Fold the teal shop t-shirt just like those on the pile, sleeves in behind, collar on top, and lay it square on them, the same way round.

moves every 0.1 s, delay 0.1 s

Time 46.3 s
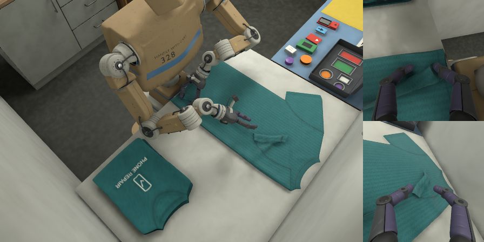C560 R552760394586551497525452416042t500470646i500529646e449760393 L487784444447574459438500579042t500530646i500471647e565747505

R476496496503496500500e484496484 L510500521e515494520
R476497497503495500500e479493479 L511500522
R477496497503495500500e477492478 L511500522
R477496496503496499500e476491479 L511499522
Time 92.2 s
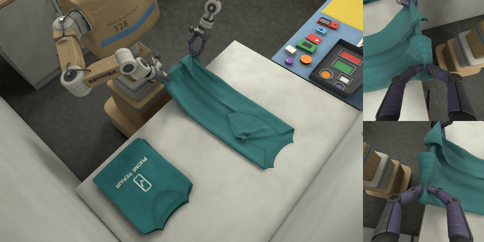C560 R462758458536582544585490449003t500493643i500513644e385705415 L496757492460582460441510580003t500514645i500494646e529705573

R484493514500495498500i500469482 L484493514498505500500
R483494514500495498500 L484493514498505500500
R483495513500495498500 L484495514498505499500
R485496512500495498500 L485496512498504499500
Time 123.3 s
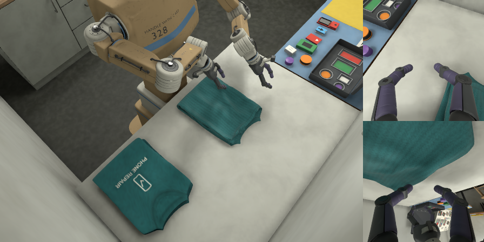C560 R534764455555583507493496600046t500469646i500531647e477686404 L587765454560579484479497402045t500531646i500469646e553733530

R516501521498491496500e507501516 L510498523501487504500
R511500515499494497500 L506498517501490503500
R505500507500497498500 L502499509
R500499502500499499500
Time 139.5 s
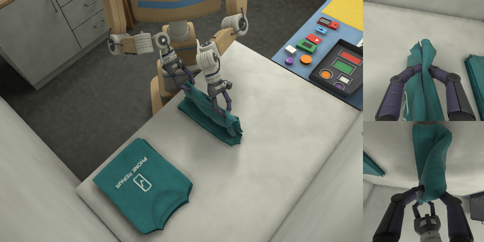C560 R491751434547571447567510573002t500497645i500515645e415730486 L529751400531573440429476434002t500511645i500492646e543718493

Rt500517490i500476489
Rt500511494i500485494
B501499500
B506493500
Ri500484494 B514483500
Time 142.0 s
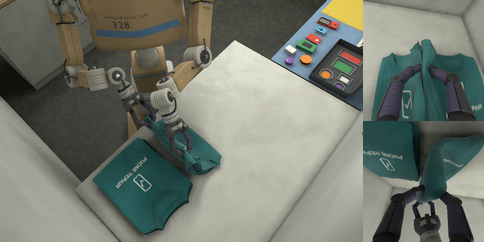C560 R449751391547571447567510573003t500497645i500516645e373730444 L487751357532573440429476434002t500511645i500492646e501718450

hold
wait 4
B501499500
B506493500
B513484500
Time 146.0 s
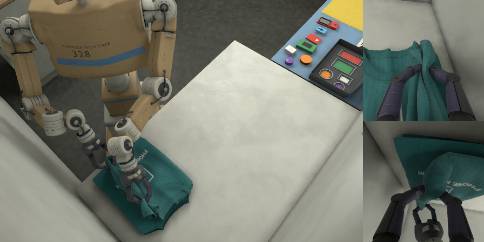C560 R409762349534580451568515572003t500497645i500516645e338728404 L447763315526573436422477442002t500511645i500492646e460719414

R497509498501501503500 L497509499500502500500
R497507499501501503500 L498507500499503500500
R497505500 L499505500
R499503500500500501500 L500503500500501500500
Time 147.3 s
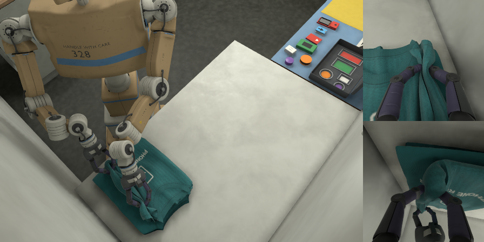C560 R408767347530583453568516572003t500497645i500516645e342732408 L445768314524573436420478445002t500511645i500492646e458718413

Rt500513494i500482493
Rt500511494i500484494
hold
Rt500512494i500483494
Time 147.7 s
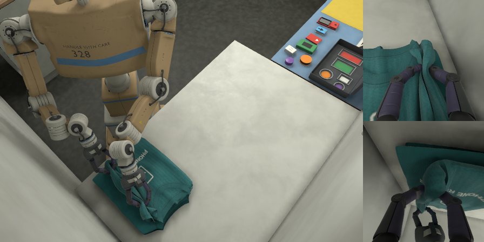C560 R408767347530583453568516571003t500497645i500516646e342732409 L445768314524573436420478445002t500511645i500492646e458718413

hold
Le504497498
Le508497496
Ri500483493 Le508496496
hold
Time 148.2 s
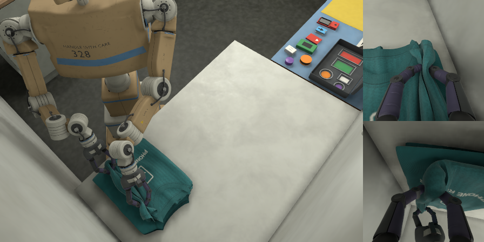C560 R408767347530583453568516571003t500497646i500516646e342732409 L445768314524572435420478445002t500511645i500492646e461717413

hold
hold
B502498500
B507492500
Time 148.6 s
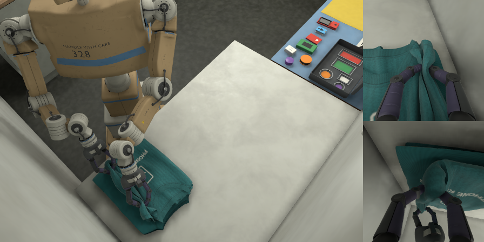C560 R408767347530583452568516571003t500497646i500516646e341732408 L445767313524573435420478445002t500511645i500492646e461717412

B514484500
B516482500
B512487500
hold
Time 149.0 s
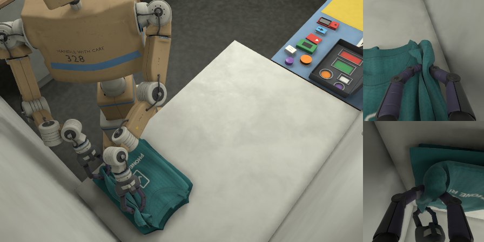C560 R401768340530583453568516571003t500497646i500516646e336732402 L439768306524573436420478445002t500511645i500492646e455717406

hold
hold
hold
hold
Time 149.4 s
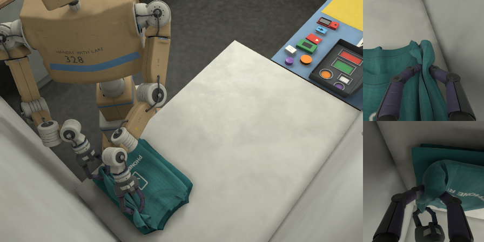C560 R402767341530583452568516571003t500497646i500516646e336732402 L439767307524573435420478445002t500511645i500492646e455717405

hold
hold
hold
hold
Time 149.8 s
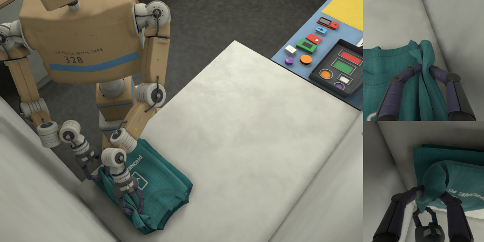C560 R402767340530583453568516571003t500497646i500516646e335732402 L439767307524573436420478445002t500511645i500492646e455717405

hold
R499499500
R498499499 L500498502
R497499498
R496499497
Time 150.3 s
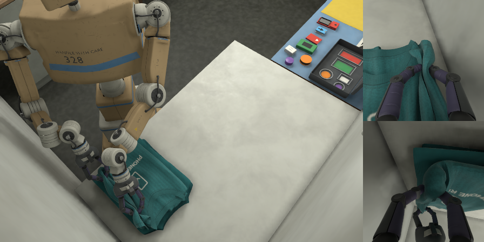C560 R401767340530583453568516571003t500497646i500516646e335732401 L439768307524573436420478445002t500511645i500492646e455717405

R496499498
R497499498
R498499499
hold
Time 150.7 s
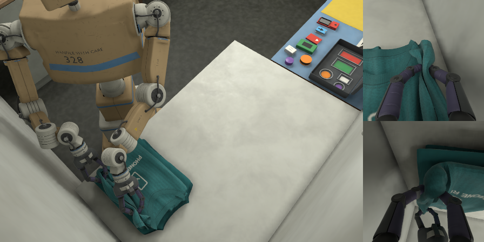C560 R400768338530583453568516571003t500497646i500516646e334732401 L439768307524573436420478445002t500511645i500492646e455717405

R499498501
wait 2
Li500536476
Rt500503497i500490496 Lt500484491i500524485
Rt500485500i500504500 Lt500504498i500499497
Rt500477500i500514501 Lt500519501i500480501
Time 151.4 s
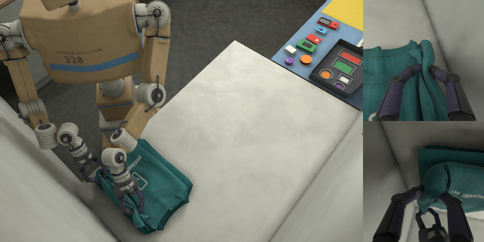C560 R400768338530583453568516571004t500495646i500516646e334732401 L439768307524573436420478445003t500511645i500492646e455717405

Rt500474500i500516501 Lt500521501i500476501
Ri500513501 Lt500519501i500476502
Rt500492500i500506500 Lt500507500i500489501
Rt500499500i500502500 Lt500501500i500497500
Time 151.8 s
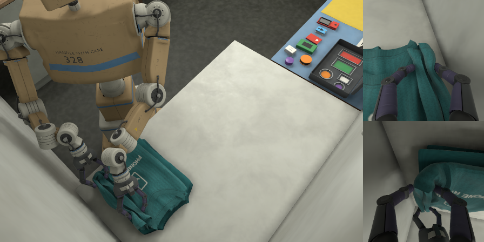C560 R399768338530583453568516571045t500468646i500530646e334732401 L439768307524573436420478445047t500533646i500469646e455717405

Lt500498500i500501500
hold
Li500501500
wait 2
R499498501499501501500 L500497502499501501500
R499497501497503502500 L499496501498501502500
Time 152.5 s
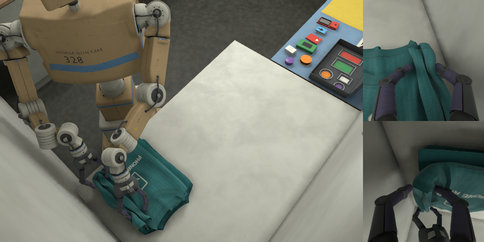C560 R399768338529583452568517571046t500468646i500531646e334732401 L439767307523572435419477445047t500532646i500469647e456718406

R499496501496504504500 L498496500496502503500
R498495501495505505500 L498495500495503504500e502509506
R498494501494505505500 L499495500495503505500e501510506
R497495500494506506500 L498496499495502505500e501508506
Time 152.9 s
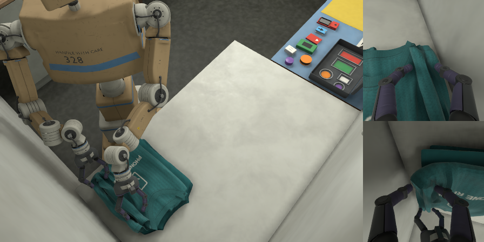C560 R398766338520581445572527565046t500469646i500531646e334731400 L438766306516570430419469450047t500532646i500469647e458722408

R496497499494506506500 L497497498495502504500e500505505
R497498498495506506500 L496497497495503504500
R496497498495505506500 L495498497495503505500
R496498499495505506500 L496498497494503505500
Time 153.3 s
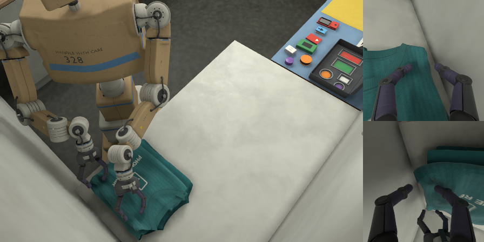C560 R397766337507578437574538556046t500469646i500531646e334729398 L436766304509566425420460455047t500532646i500469647e458724410

R496499498495506506500 L495499497494503505500
R497500498495506506500 L495501497495503505500e495502503
R497502498495505506500 L495502496495503505500e493501502
R496504498495505506500 L495504496495503505500e495500500
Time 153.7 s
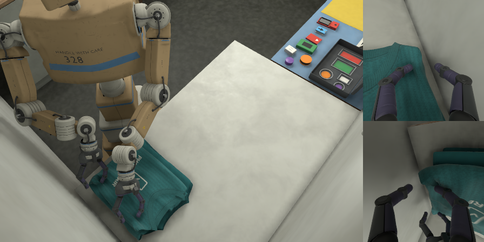C560 R395766335495573432574549546046t500469646i500531646e336725395 L434766302501560420422451462047t500532646i500469647e457726412

R496506498496505506500 L496506496496503504500e497499499
R497507498496505506500 L496507496496502504500
R497508498497505506500 L496508497496502504500
R497508498497504505500 L497508499496502504500
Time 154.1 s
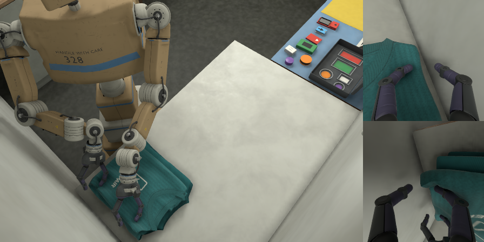C560 R393770334483568429572558538046t500469646i500531646e341722393 L432770299494556417424444468047t500532646i500469647e456726412

R498506499498502503500 L497507500
R498505499499501501500 L498506501499501501500
R497505499500501501500
Ri500504502
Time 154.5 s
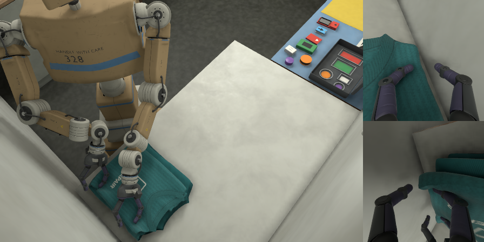C560 R393771333480566428572560535042t500469646i500527645e343721393 L431771299492553416425442470045t500532646i500471646e456725412

Ri500506502
Li500497501
Ri500508502
Ri500509503
Rt500497500i500513503 Lt500503500i500492501
R496499499t500485500i500527501 L498500501t500515500i500478501
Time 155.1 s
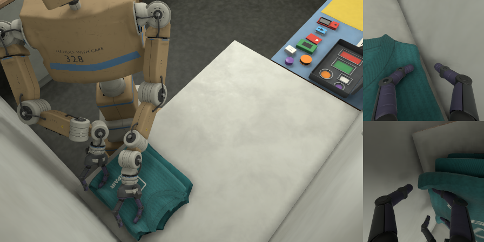C560 R393771333480566428572560535043t500468646i500527646e343721393 L431771299492554416424442470045t500532646i500471646e455725411

R497495500t500474500i500544498 L499495501t500526500i500462499
R499490501t500477500i500547495 L501490502i500459497
R502485503i500547493 L504484505i500460495
R505482506500497498500i500543491 L508479510503498499500i500466493
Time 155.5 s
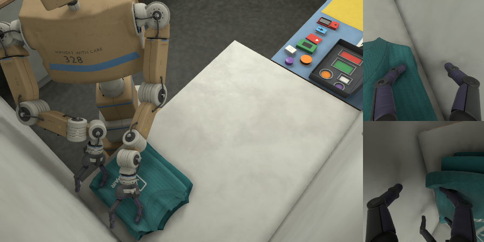C560 R392767333479566428572560535095t500443646i500555647e342721393 L430767299491553416424442471098t500557646i500442647e457727413

R507482507501494496500i500533490 L510475514507496497500i500476493
R507482507501493495500i500519492 L510473516509495495500i500489495e507498497
R506482506501493494500i500505497 L509472517510495494500i500510502
R506482506501493494500i500485505 L510473519510495493500i500519505
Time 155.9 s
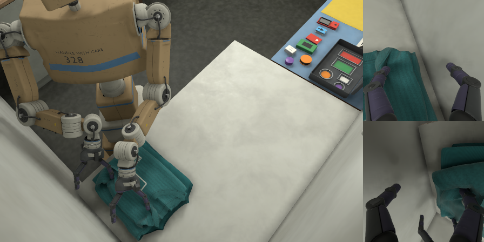C560 R396760335491568428572554542126t500441646i500585638e339724394 L435757305500563422423451460120t500558646i500422641e460728413

R507484506502493494500i500476508 L511475520510494493500i500519505
R507485506502493493500i500477507 L512478521511494494500i500512503
R508485507501492493500i500485503 L512480522511494494500
R509485507501492494500i500493501 L512479522511495493500
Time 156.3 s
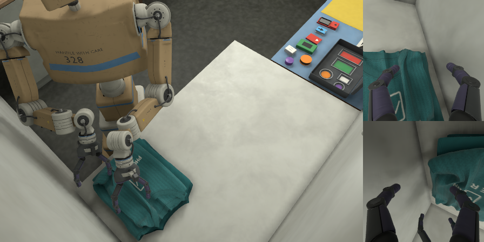C560 R399753337506570429572546552103t500441646i500561646e337728397 L441748314513573433423465447101t500558646i500440646e464725410

R509485507501493494500 L512480522511495493500
R509487506501494494500 L512482521510495494500i500501500
R507489505501495495500 L510485518508495495500
R504491504500496496500 L508488513506496496500
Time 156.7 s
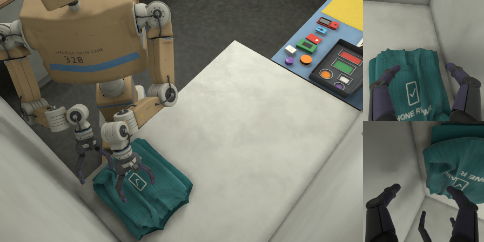C560 R404748339519571432571539559101t500442646i500559646e339731401 L446741322524579444424479439100t500558646i500442647e467720407

R503493504500497498500 L505491510505497497500
R501496502500498499500 L502494506
L501497503
hold
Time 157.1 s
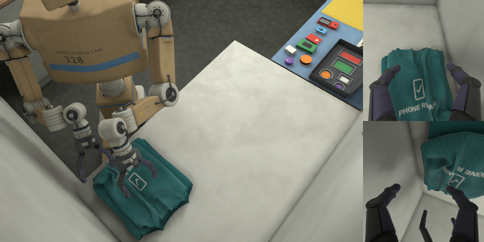C560 R404747340522570432569537562101t500442646i500559646e339732402 L448739324527581448425484436100t500558646i500442647e468718405

hold
R502500503501500499500i500496501 L500501500500501499500t500499500i500503500
R504502504503499498500t500507501i500486501 L500505498500503498500t500493501i500512501
R506505504504499496500t500503501i500493501 L499510497500505497500t500497501i500506501
R508507504505499495500t500511501i500484501 L500513496500506497500t500490501i500514501
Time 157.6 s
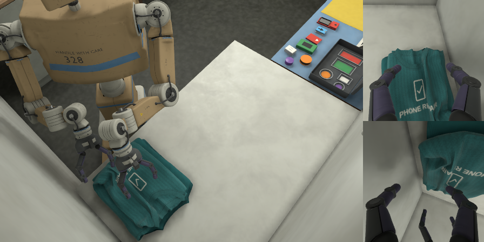C560 R406748340525571434570534563090t500445646i500551647e340732403 L448741323527580447423486438090t500555647i500448647e467719406

R510509505507498495500t500498499i500506499 L500517493501508496500t500502499i500495499
R512511507508497494500i500507499 L500519492500509495500i500494499
R513512507509497493500 L500521492500510494500
R513512507509497492500t500498500 L501521492500510495500
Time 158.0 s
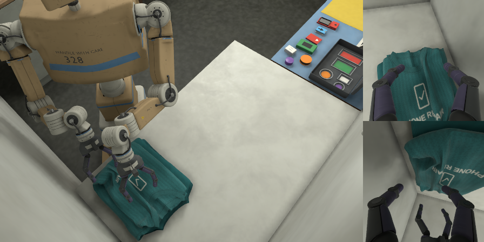C560 R411753342533575443570521568091t500445646i500553647e343734405 L448750320527579445415492448091t500555646i500447647e466722408

R513512506508497492500 L500521492500509495500
R511514505508497493500 L500522493500509495500
R508517503507497495500 L501522495500507496500
R504520501505498496500 L502522497500505497500
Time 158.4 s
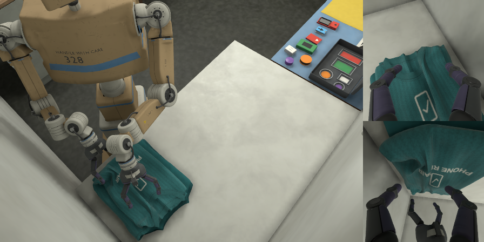C560 R417760345544578455568504573095t500444646i500555646e344734407 L448760316525578442409499460094t500556646i500445647e465724409

R502521499503499497500 L502521498500504498500e501501502
R501522499502499498500 L502522500499503499500
R500519500 L502519501
R499516501 L501516502500501500500
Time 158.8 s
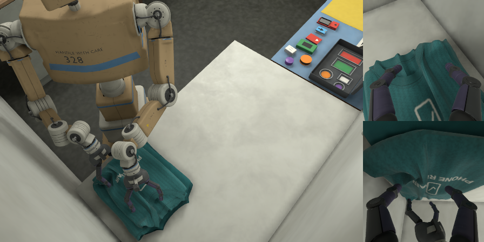C560 R418770344547578459567499574095t500444646i500555646e340735406 L449770315524577441407502464094t500556646i500445647e466725410

R499512501 L499510501
R499508501 L499507501
R499503501
L500500502
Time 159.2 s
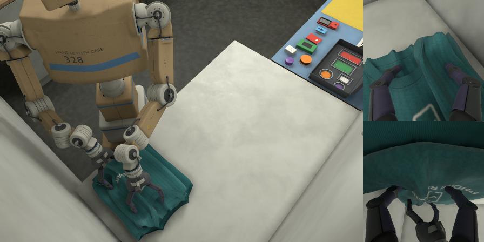C560 R418774344547578459567498574095t500444646i500555646e338735406 L449775314524577440406502465094t500556646i500445646e465725411

hold
hold
Lt500501500
Rt500489499i500512500 L499499501500499499500t500512500i500490500
R498500499501500499500t500481498i500519499 L498500500t500519499i500485500
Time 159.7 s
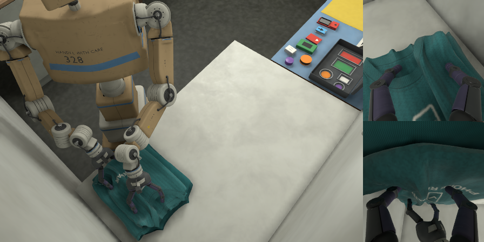C560 R418774344548578459567498574095t500444646i500556646e338735406 L449775315524577440407501464095t500556646i500444647e464725411

R497501498t500481498i500520499 L496500498500498499500t500518498
R496501498i500515498 L496500498501498499500t500512498
R496500498i500508498 L496500498501498499500t500505499
R496499497t500500501i500503499 L495499498500497499500t500502500
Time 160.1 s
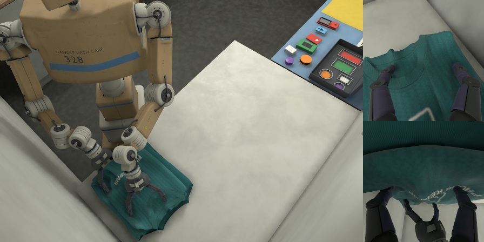C560 R417775343548578459567497574126t500424644i500577645e337735406 L448775314526577441408502462126t500573645i500430646e461723409

R497499497t500502501i500499500 L496499498t500501500
R497499498t500505502i500497502 L496499498500498500500t500500501
R497499498t500511503i500486505 L497499499500498500500t500499500
Rt500517504i500475508 L498499499501498499500
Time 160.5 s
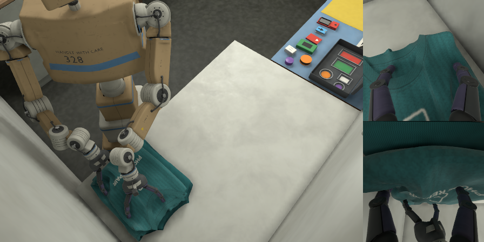C560 R416775342548578459567497574126t500427646i500579645e337735405 L446775312527577442409501459126t500572646i500429646e458721408

R499499500t500522504i500466507
Ri500471505 L500500500500499499500
R499500501500500501500t500511501i500480503
R499501501t500503500i500492501
